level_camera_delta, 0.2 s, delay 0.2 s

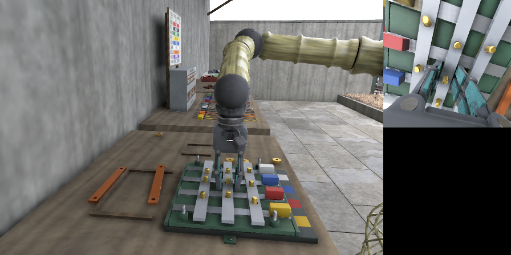R 97 324 674, 0 100 1, -99 0 12, 34. Base. Camera 373, 0 26 97, 100 -1 0

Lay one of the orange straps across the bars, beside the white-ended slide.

R467462509501499500500 B500500500
